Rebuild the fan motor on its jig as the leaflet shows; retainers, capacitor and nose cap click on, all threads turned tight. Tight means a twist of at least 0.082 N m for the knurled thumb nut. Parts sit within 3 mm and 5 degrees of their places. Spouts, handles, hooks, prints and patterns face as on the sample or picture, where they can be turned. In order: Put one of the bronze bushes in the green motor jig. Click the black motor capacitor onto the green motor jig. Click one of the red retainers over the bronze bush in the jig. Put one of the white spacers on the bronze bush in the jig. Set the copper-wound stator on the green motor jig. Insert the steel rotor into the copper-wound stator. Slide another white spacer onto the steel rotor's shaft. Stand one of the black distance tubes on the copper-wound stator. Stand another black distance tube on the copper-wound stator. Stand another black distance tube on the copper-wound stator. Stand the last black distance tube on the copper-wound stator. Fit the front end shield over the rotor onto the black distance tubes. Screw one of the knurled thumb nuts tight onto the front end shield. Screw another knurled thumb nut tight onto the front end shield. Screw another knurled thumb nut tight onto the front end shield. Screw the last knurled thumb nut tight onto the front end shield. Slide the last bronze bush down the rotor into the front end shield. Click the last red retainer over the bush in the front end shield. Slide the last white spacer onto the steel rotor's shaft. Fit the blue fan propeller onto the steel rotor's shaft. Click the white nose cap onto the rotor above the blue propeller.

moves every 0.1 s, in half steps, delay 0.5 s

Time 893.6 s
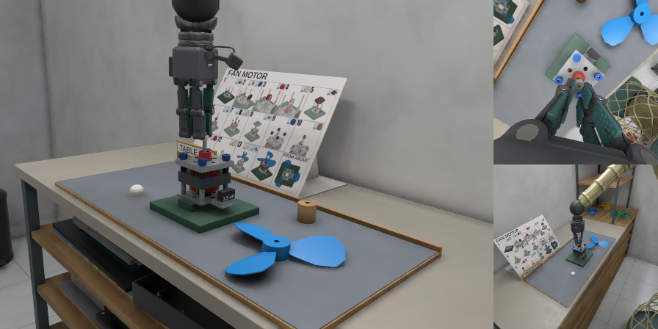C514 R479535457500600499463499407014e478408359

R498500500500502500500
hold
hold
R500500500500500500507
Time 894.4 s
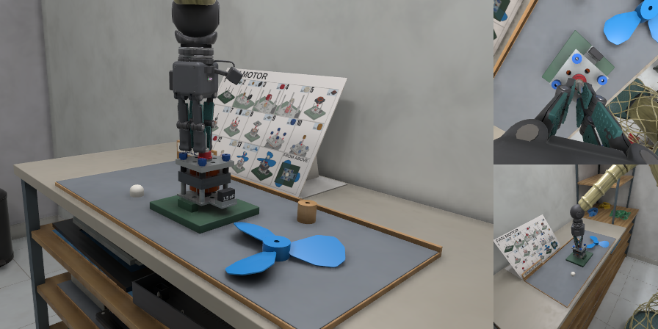C514 R479540457500600499463499407014e478409362

hold
R500482500
R502460498
R506438489500498500500e503482459
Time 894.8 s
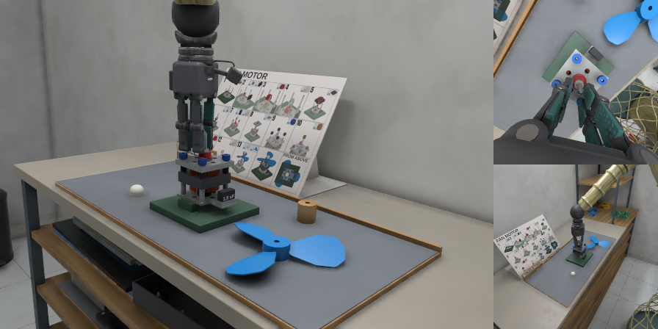C514 R479540457500600499463499407021e478409362

R514432477500496500500e509482446
R530450462500496500500e516484440
R540474448500494500500e524492439
R550502437500492500500e534500439
R560522427500490500529e540506438
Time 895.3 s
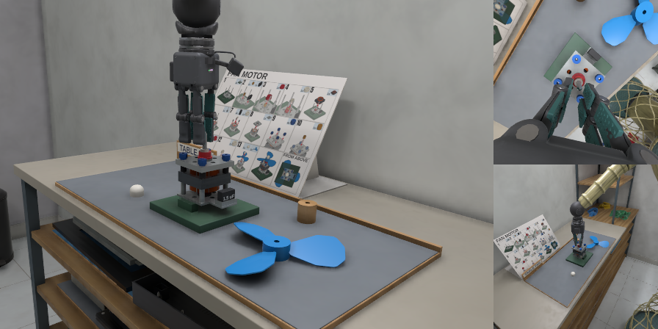C514 R479535457500600499463499407021e478408359

R560538425500490500500e543512444
R556548427498492500500e542516452
R555554432498492498500e541520458
R553558434500492498500
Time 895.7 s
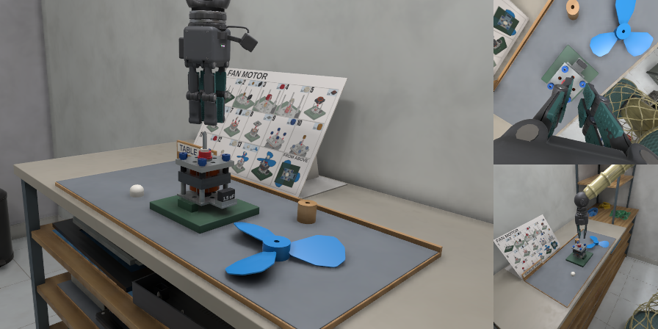C514 R486526448500600500467500406021e481405347

R552562434500492500500
R548562437498492500500e538524471
R545564443498492498500e535526480
R538562453500494498500e530524487
